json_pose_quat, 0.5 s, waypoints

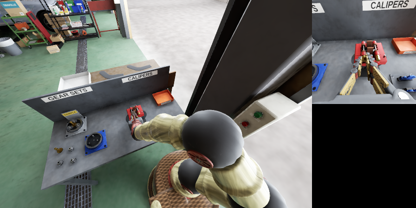R 513 193 218, 80 5 -60, 6 -100 0, 12. Camera 46 169 929, 58 -20 -79, -32 -95 0
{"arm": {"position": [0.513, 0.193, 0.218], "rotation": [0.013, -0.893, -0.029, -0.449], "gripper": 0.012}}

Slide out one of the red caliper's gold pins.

{"arm": {"position": [0.500, 0.192, 0.218], "rotation": [0.015, -0.891, -0.028, -0.453], "gripper": 0.000}}
